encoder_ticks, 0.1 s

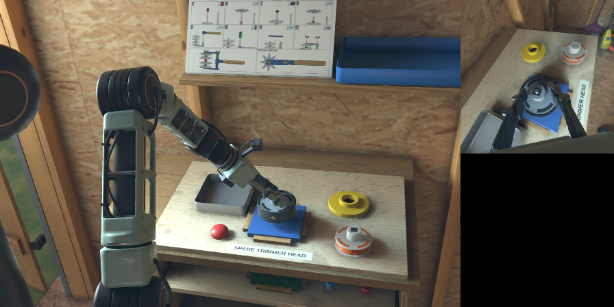R joints -31 34 -14 106 -56 33 -73, 620 48 121, 49 -41 -76, -64 -77 0, 53. Torso joints 357. Camera -363 -487 940, 71 48 -52, 52 -85 -8
1696,2430,1890,3253,1409,2418,1216,53,357

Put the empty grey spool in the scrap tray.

1695,2431,1888,3256,1406,2414,1220,53,357
